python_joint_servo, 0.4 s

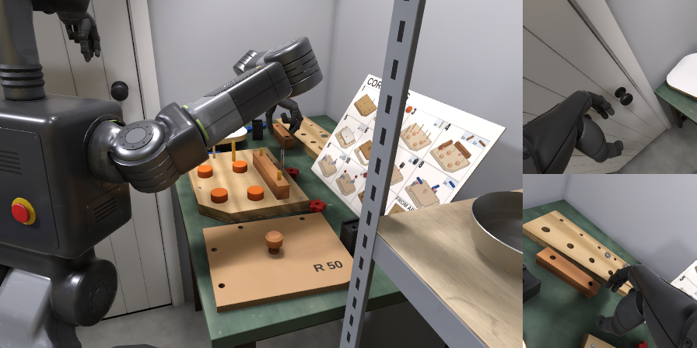R joints 124 38 -123 86 -105 83 -79, 604 -314 80, 0 0 -100, 57 -82 0, 52, tips 15 14 124, 24 80 126, 7 81 126, -10 40 66, -22 39 60. L joints 157 40 -108 110 102 -97 87, 419 182 304, 0 0 -100, -90 -43 0, 49, tips 15 -15 124, 23 -78 125, 6 -79 125, -10 -40 66, -22 -39 60. Torso joints 209. Base. Camera -436 -577 492, 84 27 -47, 30 -95 1
right.servo_j([2.166, 0.662, -2.138, 1.503, -1.827, 1.445, -1.374])
right.gripper.move(0.052)
right.move_thumb(0.015, 0.014, 0.124)
right.move_index(0.024, 0.080, 0.126)
right.move_middle(0.007, 0.081, 0.126)
right.move_ring(-0.010, 0.040, 0.066)
right.move_little(-0.022, 0.039, 0.060)
left.servo_j([2.739, 0.700, -1.877, 1.928, 1.775, -1.684, 1.519])
left.gripper.move(0.049)
left.move_thumb(0.015, -0.015, 0.124)
left.move_index(0.023, -0.078, 0.125)
left.move_middle(0.006, -0.079, 0.125)
left.move_ring(-0.010, -0.040, 0.066)
left.move_little(-0.022, -0.039, 0.060)
torso.move(0.209)
base.move(0.000, 0.000, 0.000)

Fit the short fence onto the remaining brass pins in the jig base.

right.servo_j([2.109, 0.615, -2.133, 1.408, -1.837, 1.407, -1.384])
left.servo_j([2.740, 0.701, -1.876, 1.930, 1.776, -1.685, 1.520])
left.gripper.move(0.048)
left.move_index(0.023, -0.077, 0.125)
left.move_little(-0.021, -0.039, 0.060)
base.move(0.000, 0.000, 0.001)
